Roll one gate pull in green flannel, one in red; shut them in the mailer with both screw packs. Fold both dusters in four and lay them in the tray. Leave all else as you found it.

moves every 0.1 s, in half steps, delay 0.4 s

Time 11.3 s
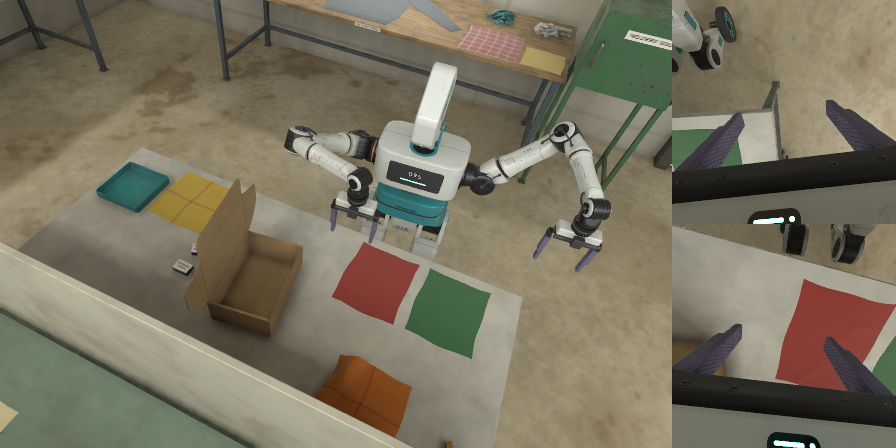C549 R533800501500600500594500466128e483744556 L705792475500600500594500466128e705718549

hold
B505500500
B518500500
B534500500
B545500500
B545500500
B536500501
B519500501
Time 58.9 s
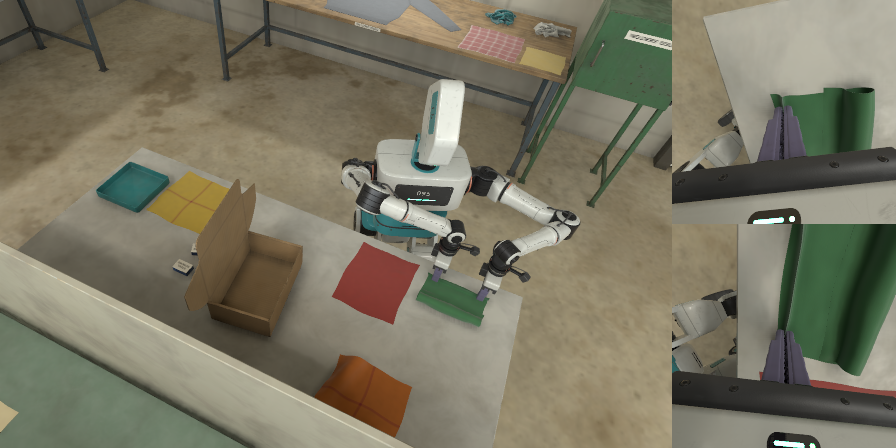C549 R613833481500600500457500410002e542738486 L650833462500600500456500410002e713775502

hold
L500502500
hold
hold
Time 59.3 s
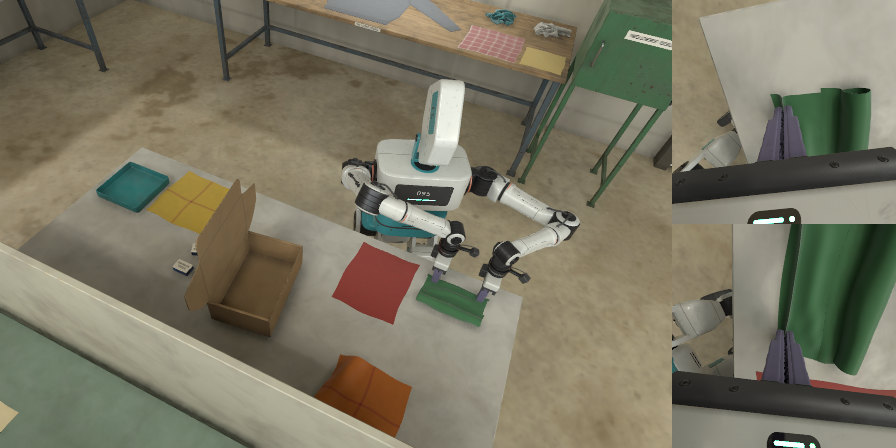C549 R612833479500600500457500410002e542738486 L650833461500600500456500410002e712775502

R499496498 L500496500
R499488498 L499488498
R499476496 L498476494
R498468494 L497468492
R496464491 L496464491
R494462489 L494464489
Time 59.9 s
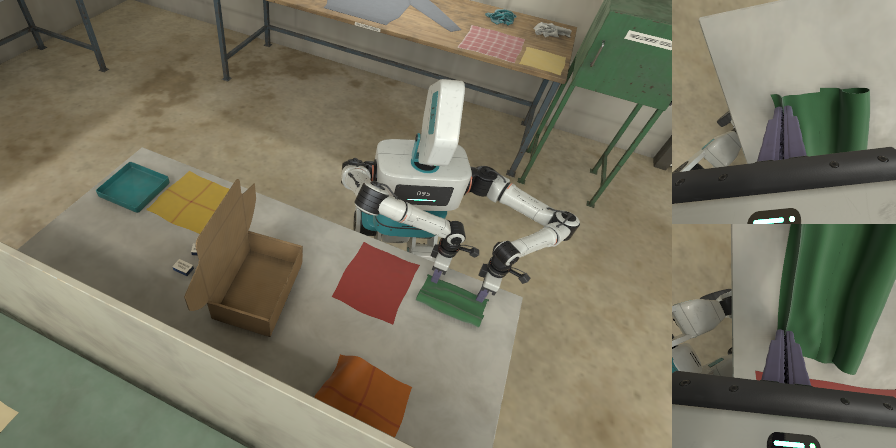C549 R612832479500600500457500410002e542738486 L650832461500600500456500410002e712775502

R492464486 L492464486
R492466483 L492464483
R490466480 L490466480
R489468478 L490468477
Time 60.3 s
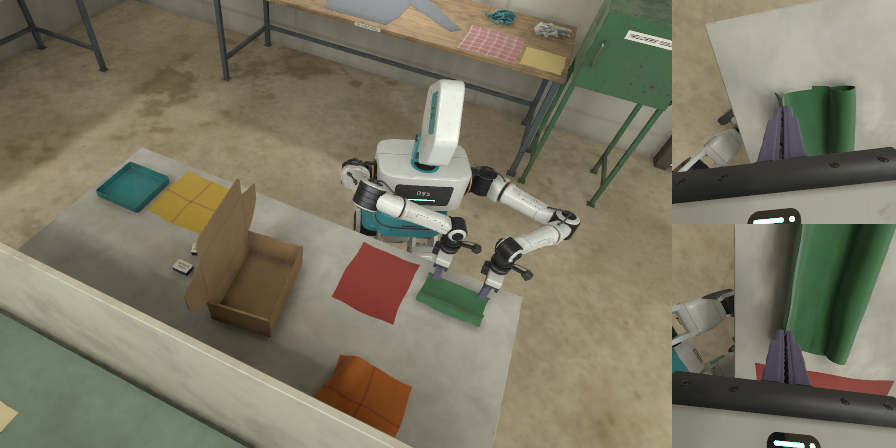C549 R611824477500600500457500410002e539735487 L649824459500600500456500410002e710771500

R489472476 L488472474
R487474472 L487474472e476468485
R485478471 L485478471e480464490
R484480469 L486480468e474474485
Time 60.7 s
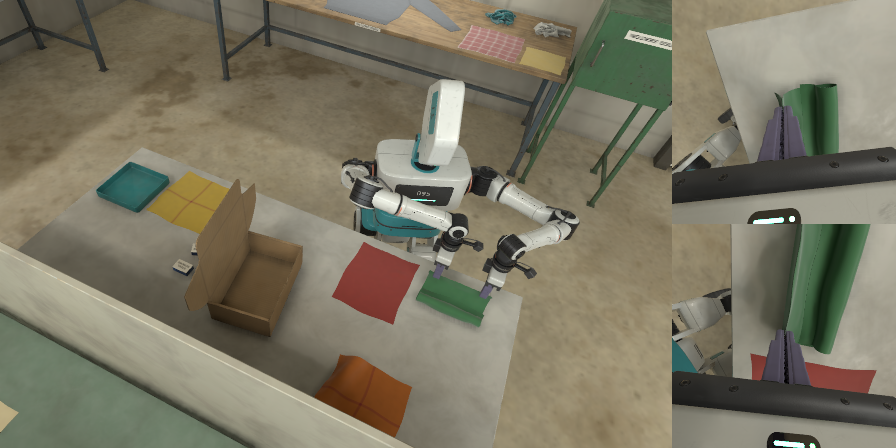C549 R609817474500600500457500410002e537734488 L647818456500600500456500410002e708769497

R485484466 L485484466
R483488465 L485486466
R481492464 L483492465
R482496463 L482496463
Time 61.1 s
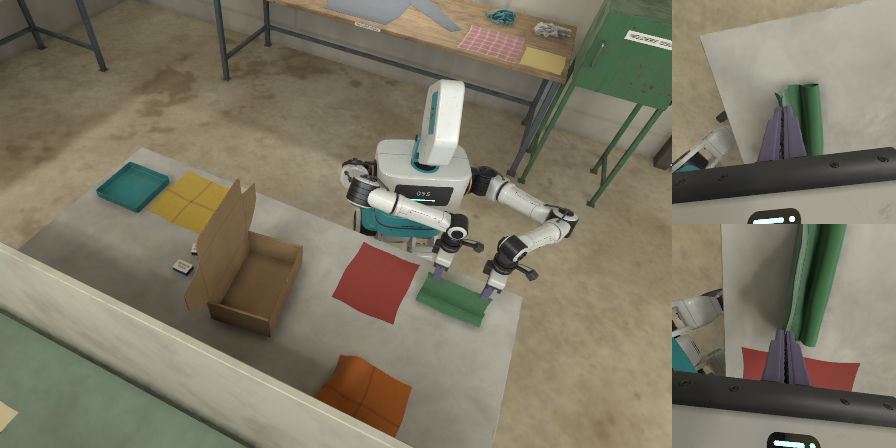C549 R606812468500600500457500410002e535734488 L644812449500600500456500410002e703763494

R482502463 L482502463
R483506465e498504497 L483508465
R485512466 L485512466
R486516468 L486516468
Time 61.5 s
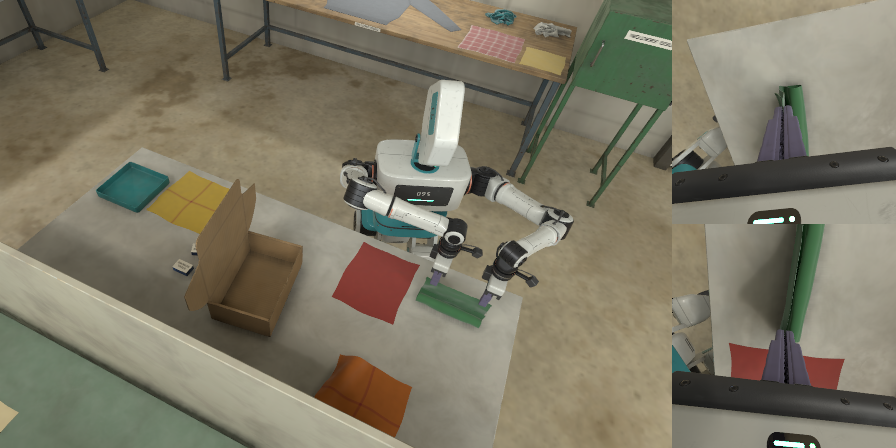C549 R602809459500600500457500410002e533736487 L640809441500600500456500410002e694761489

R485524471 L485522471
R488528474 L488528474
R489532478 L490532477
R490534480 L490534480
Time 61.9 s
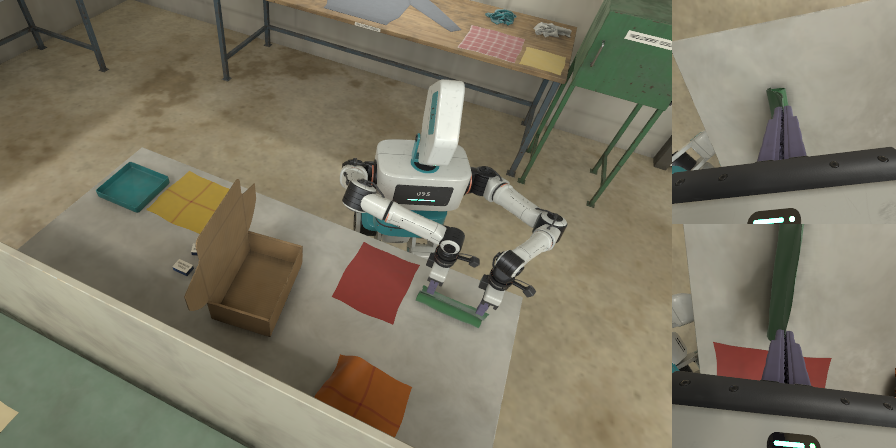C549 R599811453500600500457500410002e532737487 L637811434500600500456500410002e690761486

R494534485 L494534485
R494530489 L494532489
R498524494 L497524492
R498518497 L499516496
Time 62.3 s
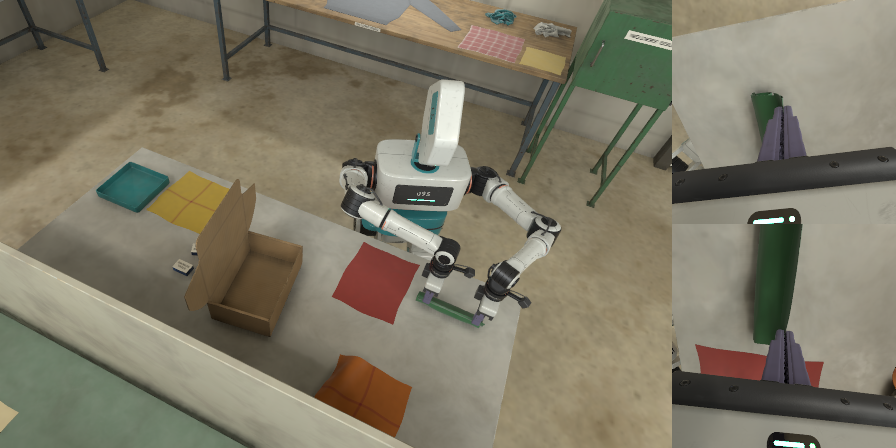C549 R596818447500600500457500410002e532741484 L634818429500600500456500410002e685763483

R499510498 L499510498
L500504500
hold
hold
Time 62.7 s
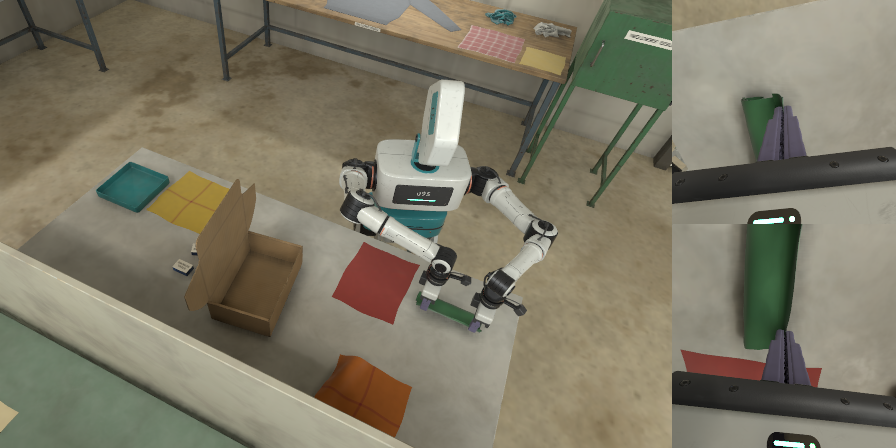C549 R596824445500600500457500410002e531744483 L633824427500600500456500410002e683766482

R500500500500500500540 L500500500500500500538
R500502500500500500540
R500502500500500500540
R500502500500500500540 L500502500
R500500500500500500540
R500500500500500500533
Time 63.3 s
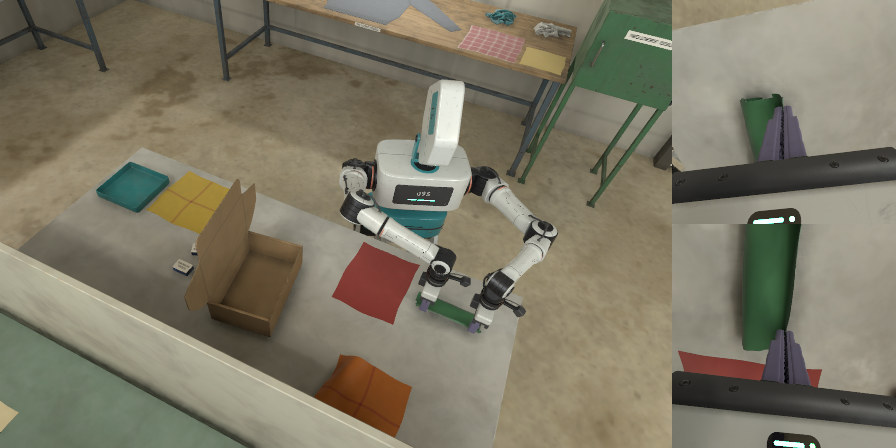C549 R595825445500600500457500410002e531745482 L633825427500600500456500410002e683767482

hold
hold
L499500498
R498500497 L498500497
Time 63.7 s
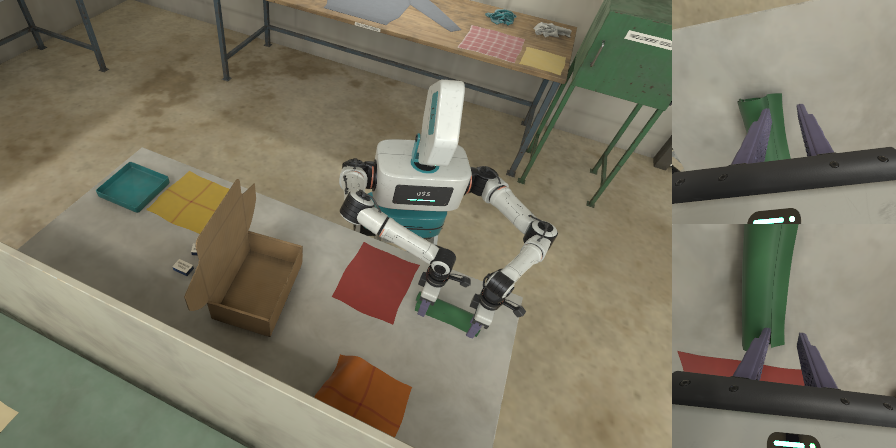C549 R595825445500600500457500410054e531745482 L633825427500600500456500410040e683767482

R496498491 L497498492
R493498488 L495498486
R492498483 L491496482
R490496480 L490496480
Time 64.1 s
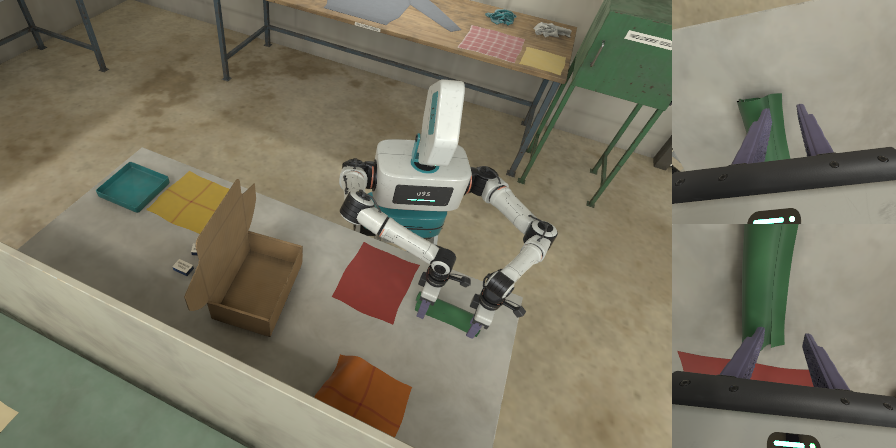C549 R595825445500600500457500410060e531745482 L633825426500600500456500410040e683767482

R489490478 L489492478
R489484476 L487486477
R490478477 L489478476
R491472482 L490470480
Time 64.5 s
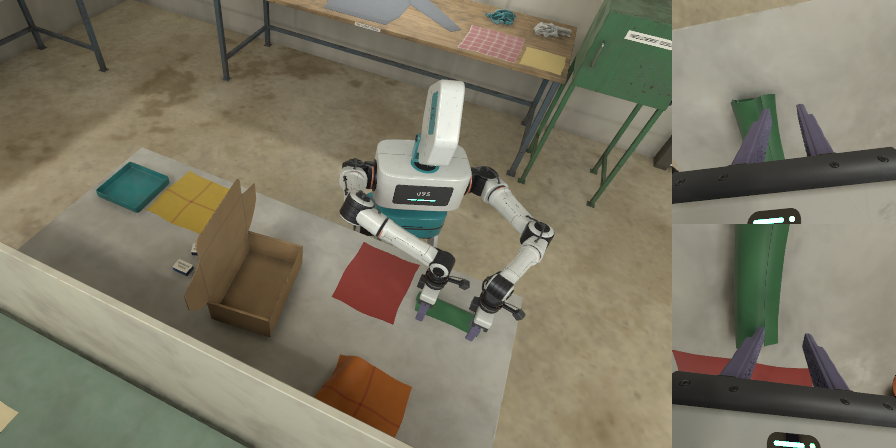C549 R594824442500600500457500410060e531746482 L632824423500600500456500410040e680767481

R496472488 L496470485
R505480496 L508476491
R514486502 L521480494
R519484506 L532474493
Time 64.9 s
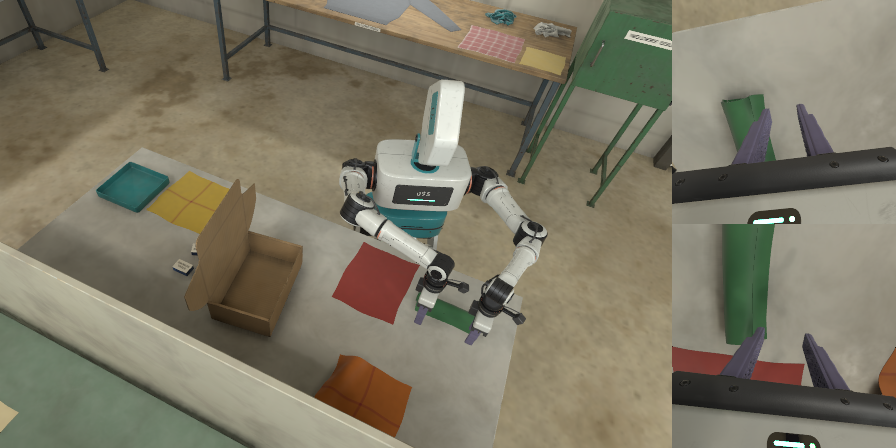C549 R592820437500600500457500410060e531746482 L629821418500600500456500410040e673765479

R523480507 L538468494
R527480509 L541466494
R528484511 L544468495
R528488511 L548468497
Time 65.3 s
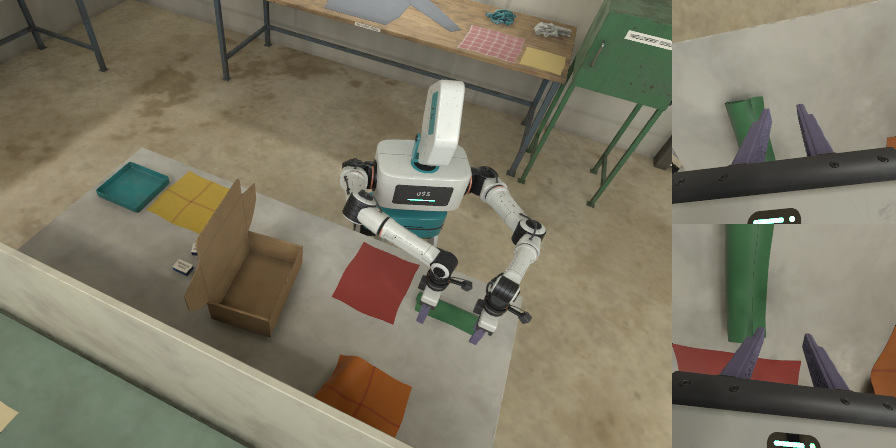C549 R593816436500600500457500410060e533745482 L632815417500600500456500410040e671762479

R530492510 L547472499
R530498510 L546476501
R528502511 L548480504
R530502513 L549480505
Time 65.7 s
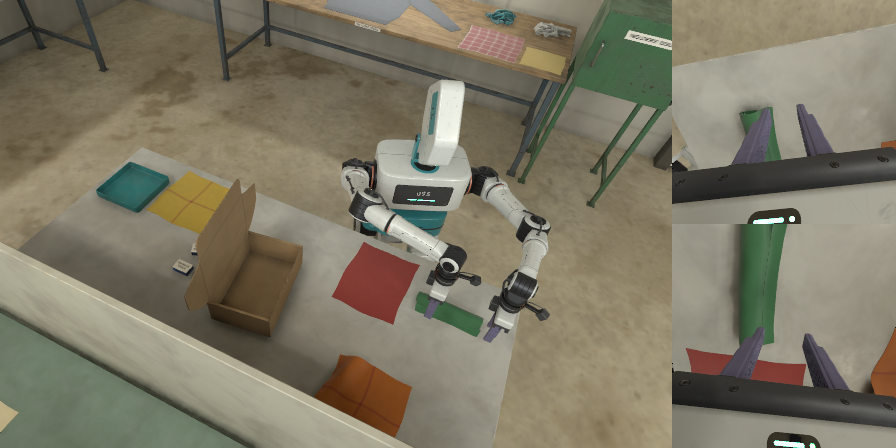C549 R600812439500600500457500410060e539743483 L642807415500600500456500410040e675758481

R531502511 L552480509
R531506511 L551482511
R530508513 L552484516
R531510514 L552486519
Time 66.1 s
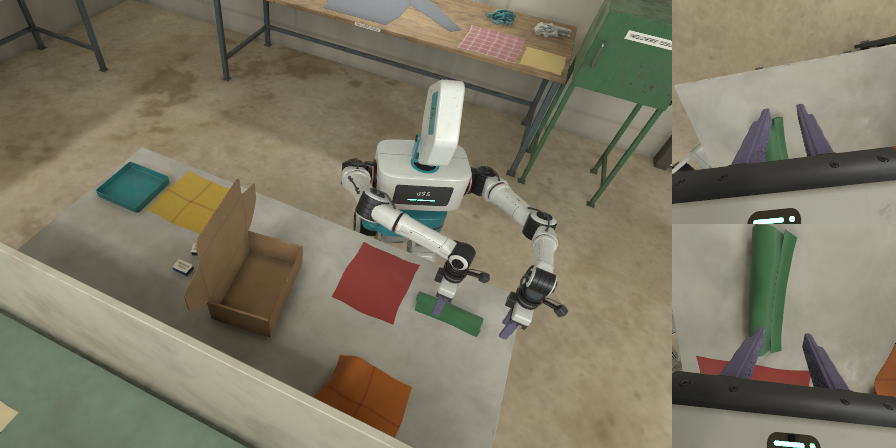C549 R605812441500600500457500410060e543744483 L652803416500600500456500410040e678757482

R531512514 L553488520
R530514513e526502505 L550490520
R524514509 L542492519e530488520
R518512507 L531494514e523484520
